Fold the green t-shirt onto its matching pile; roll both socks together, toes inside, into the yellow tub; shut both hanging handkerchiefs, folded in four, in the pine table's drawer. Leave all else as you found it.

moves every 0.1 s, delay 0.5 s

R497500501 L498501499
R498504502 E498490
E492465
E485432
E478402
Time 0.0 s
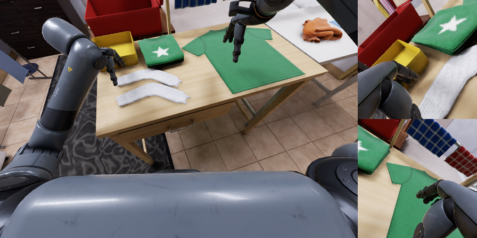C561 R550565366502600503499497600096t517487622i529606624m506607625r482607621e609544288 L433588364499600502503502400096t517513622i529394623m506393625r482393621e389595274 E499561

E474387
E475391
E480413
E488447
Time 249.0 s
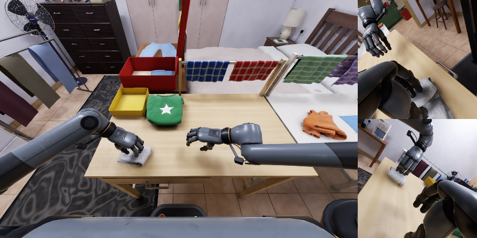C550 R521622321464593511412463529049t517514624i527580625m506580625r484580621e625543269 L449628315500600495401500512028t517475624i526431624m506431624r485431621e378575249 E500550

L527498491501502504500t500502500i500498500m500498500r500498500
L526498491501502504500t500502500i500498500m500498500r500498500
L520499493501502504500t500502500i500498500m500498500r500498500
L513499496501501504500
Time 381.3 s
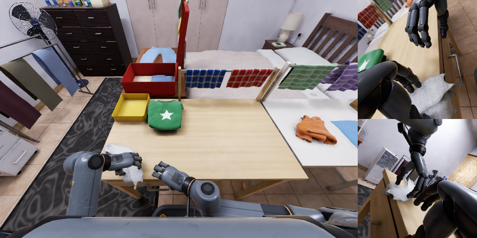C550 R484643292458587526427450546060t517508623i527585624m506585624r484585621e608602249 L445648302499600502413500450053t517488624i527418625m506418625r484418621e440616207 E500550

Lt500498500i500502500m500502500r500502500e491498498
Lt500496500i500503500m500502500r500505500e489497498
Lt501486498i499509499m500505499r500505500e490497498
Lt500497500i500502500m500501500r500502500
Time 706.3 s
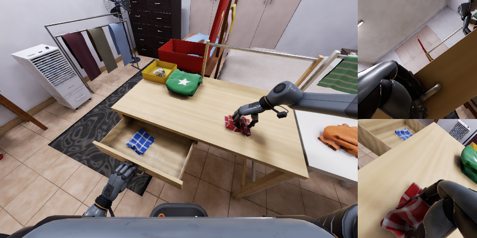C550 R586624351510599489409514539042t517518623i526576624m506577624r485576621e621533275 L447652301536558574476582448022t517473624i525434625m506434625r486434621e432596183 E500550

Rt500497500i500503500m500503501r500503501
R499504500m500503501
R497504501t500495500m500504500r500503500
R497504501t499493500i500503500m500506500r500505500
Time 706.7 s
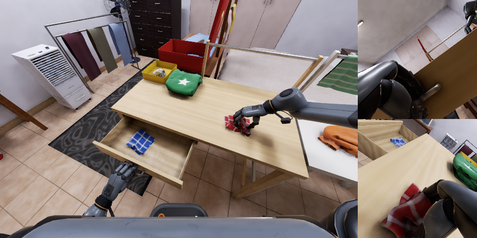C550 R586626351497600496409499540042t517517623i526576624m506576624r485576621e623536272 L447652301536557574476582448022t517473624i525434625m506434625r486434621e432596184 E500550

R497504501i500502500r500504500
R497504501t499491500i500505500m500508500r500505500
R497504501t499494501i500502501m500505501r500501500
R498504500t499490500i501505500m500508500r500504500
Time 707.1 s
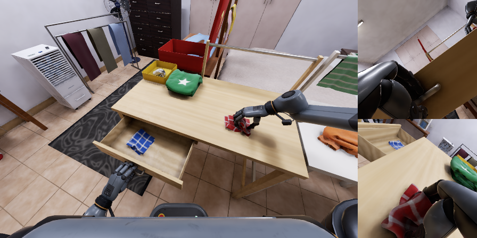C550 R586626351494600497409496540045t517516623i526579624m506578625r485579621e624537271 L447652301536557574476582448022t517473624i525434625m506434625r486434621e432596184 E500550

R498504500t499493500i500503500m500505500r500502500
R498504500t500490500i501506500m500507500r499506500
R498504500t500492500m500502500
R497504501t500491499i501505500m500502500r499506500
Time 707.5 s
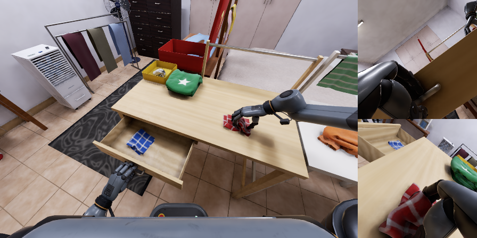C550 R585626352494600497409496540058t517510623i527583624m506585624r484584621e624538272 L447652301536557574477582448022t517473624i525434625m506434625r486434621e432596184 E500550

R497504501t500492499i501506500m500504500r499506500
R498504500t500493499m500505500
R497503500499500500500t500495499i500504500m500506500r500504500
R497503501t500496499i500503500m500506500r500504500
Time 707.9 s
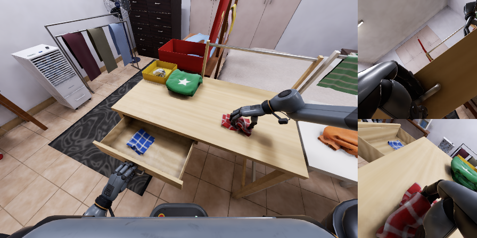C550 R584626353495600497409496540073t517501624i527588625m506592625r484588621e623538273 L447652301536557574477582448022t517473624i525434625m506434625r486434621e432596184 E500550

R497503501t501496500i500504500m500507500r500504500
R497503500i500504500m500508500r500504500
R497503500r500503500
R497502501500500499500t501499499i500504500m500506500r500504500
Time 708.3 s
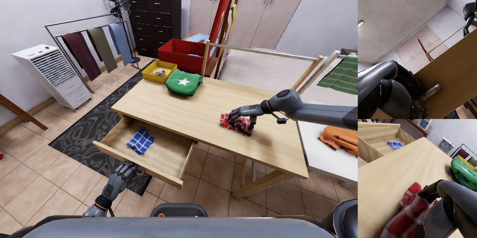C550 R583626353494600497409496540086t516492623i528595625m506596624r483595621e623538273 L447652301536557574476582448022t517473624i525434625m506434625r486434621e432596184 E500550

R496502501t501497499i500505499m500507500r499506500
R496502501t501498499m500506499
R497502501t500499499
Rt500501500m500501500
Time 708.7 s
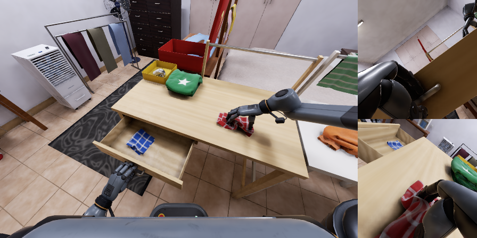C550 R581626354494600497409496540096t517487622i528600625m506604624r483600621e623538274 L447652301536557574476582448022t517473624i525434625m506434625r486434621e432596184 E500550

R499501500t500502500
Rt500503501m500499501
Rt500505501m500498500
Rt500506502m500497501
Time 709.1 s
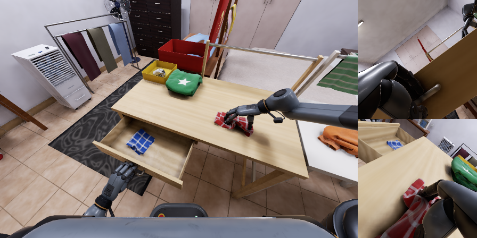C550 R580627354495600497409496540096t517485621i529606624m506610624r482606621e623538274 L447652301536557574476582448022t517473624i525434625m506434625r486434621e432596184 E500550

Rt500506502
Rt500506502m500497501
Rm500496500
Rt500503500
Rt500502500
Rt500501500m500498501
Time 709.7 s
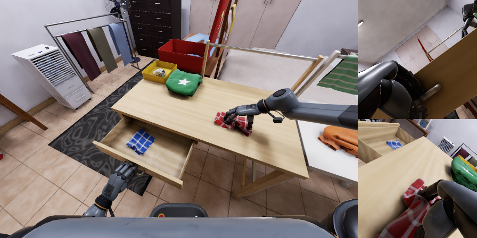C550 R580627354495600497409496540096t517488621i529605624m506609624r482606621e622538275 L447652301536558574476582448022t517473624i525434625m506434625r486434621e432596184 E500550

hold
hold
hold
Rm500498500
hold
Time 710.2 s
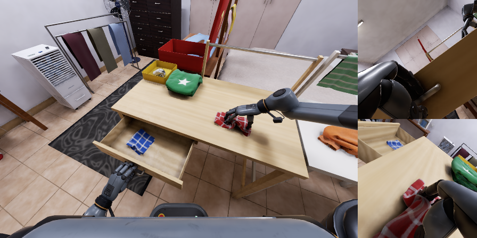C550 R580626354495600497409497540096t517492622i529605624m506606625r482606621e622538275 L447652301536557574476582448022t517473624i525434625m506434625r486434621e432596184 E500550

hold
hold
Rm500498501
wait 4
R498501500498499497500t500504501i500497501m500494500r500496500
R497499501496499494500t500503500i500498500m500495500r500498500e494491509
R497498501496500492500t500499500i500499500m500496500r500500499
R498498500496500492500t499496500i500501500m500498501
R498498500496500492500t499495500r500501500
R497498501496500492500t500500501i500498501m500496501r500498500
R495500502t500499500i500499500m500498501r500500501
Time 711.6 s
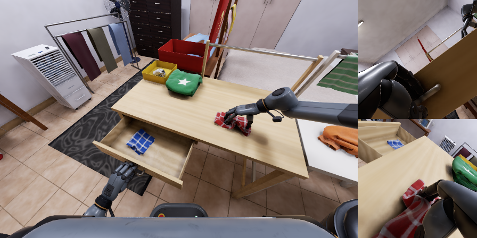C550 R579626354497600496408499540094t517494623i529604624m506605624r482604622e622538275 L447652301536557574476582448022t517473624i525434625m506434625r486434621e432596184 E500550

R493501503499500497500r500501500
R492502503i500502499m500502500r500501500
R492502503m500504500
R492502504m500505500
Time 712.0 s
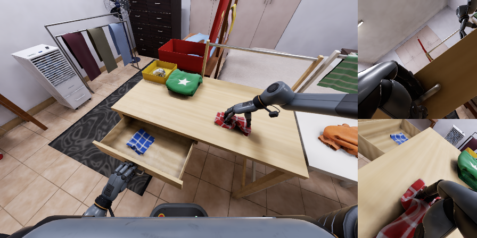C550 R578624355508599491409511540096t517490623i529604624m506603625r482605621e620533279 L447651301536557574476582448022t517473624i525434625m506434625r486434621e432596184 E500550

R491502504499500499500i500504499
R491502503m500505500
R491502503m500505499
R491502504499500498500
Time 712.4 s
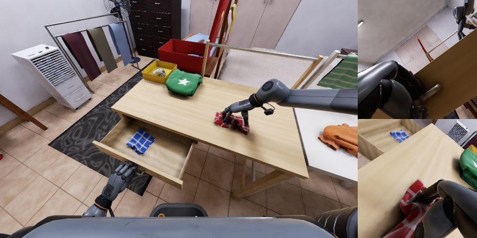C550 R576624356511599490409514540094t517489623i528600625m506600625r482604621e618532281 L447651301536557574476582448022t517473624i525434625m506434625r486434621e432596184 E500550

R492502504m500504499
R492502504
R492502503m500501500r500499500
R491502503499500499500t500501500
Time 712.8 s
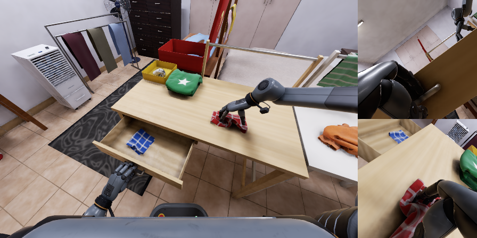C550 R572623357511599490409515540096t517489623i529603625m506603625r482604621e617532284 L447651301536557574476582448022t517473624i525434625m506434625r486434621e432596184 E500550

R491501504
R491501504m500501501
R491501504
R491502504499499499500
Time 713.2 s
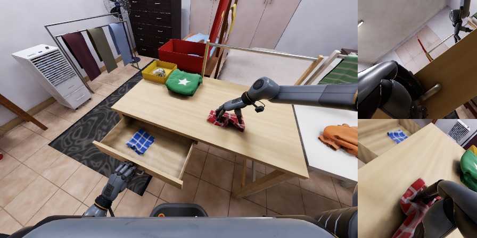C550 R568624359512599489410516540096t517489623i529604624m506605624r482604621e615532286 L447651301536557574476582448022t517473624i525434625m506434625r486434621e432596184 E500550

R492502504
R492502503499500498500
R492502503
R495502502m500503500
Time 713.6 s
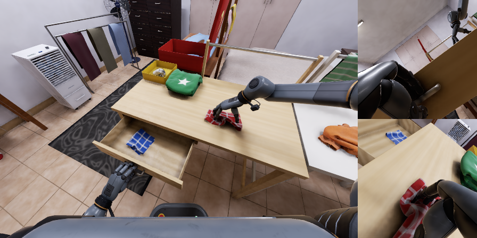C550 R565623360513599489410516540096t517490623i529604624m506603625r482603621e613532288 L447651301536558574476582448022t517473624i525434625m506434625r486434621e432596183 E500550

R498502501
hold
Rm500504499
Rt500502501i500498501m500500499r500498500
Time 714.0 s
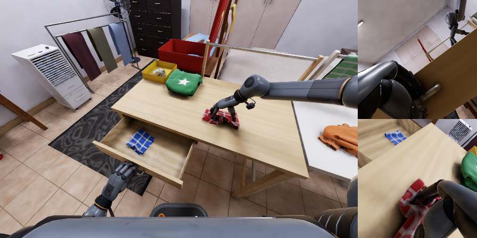C550 R561623362514598489410517539096t517490623i529604624m506602625r482603621e611532291 L447651301536557574476582448022t517473624i525434625m506434625r486434621e432596184 E500550

R498501501498500497500i500497500m500498500
R496500502497500494500t500504501i500498500m500497500
R495499502497500492500t500505501r501494500
R496499502496500492500t500512502i500496502m500497501
R496499502496500492500t500502500i500497500r500497500
